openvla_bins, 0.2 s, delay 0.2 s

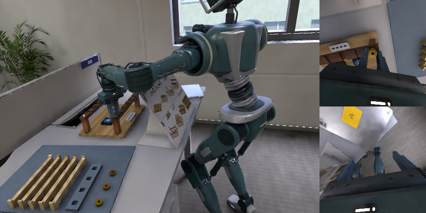R 247 -261 1421, 9 90 43, 76 -34 55, 110. L -215 33 1084, 9 90 43, -64 38 -67, 23. Base. Camera 605, -9 -90 -43

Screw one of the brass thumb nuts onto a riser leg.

128 128 128 128 128 128 255 128 128 128 126 106 117 89 128 128 128
